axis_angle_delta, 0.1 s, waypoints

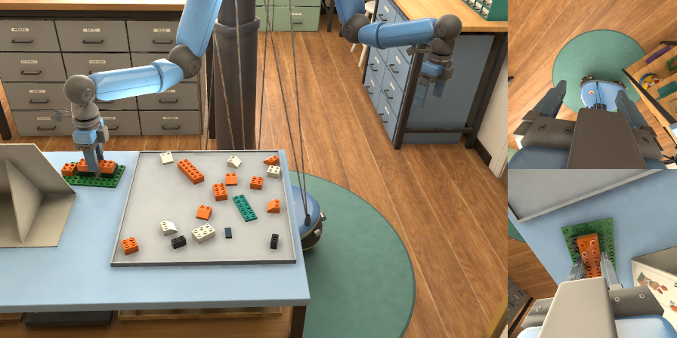R 91 -685 905, 0 0 -100, 69 -72 0, 30. L 551 218 984, 0 0 -100, 0 -100 0, 94. Base. Camera 1158 -1092 1698, -58 55 -60, 67 74 2

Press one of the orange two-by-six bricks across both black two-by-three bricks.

right position: 0.0 0.0 -0.2; rotation: 0.65 -0.09 0.75 0.7; gripper: 4.0
left position: 0.1 0.0 0.0
base: 0.0 0.0 0.0
